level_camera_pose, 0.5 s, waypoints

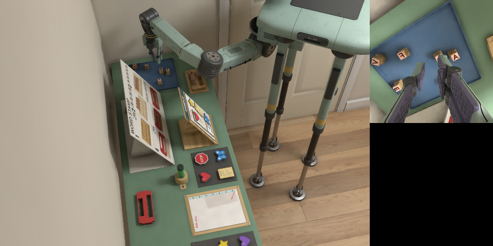R -212 1418 1528, 2 100 0, 94 -2 -33, 21. Base. Camera 2316, -4 79 62, 100 5 0
R447855632502600500594498467021 B500500500

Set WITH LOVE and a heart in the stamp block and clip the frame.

R419860640500600500579500439021
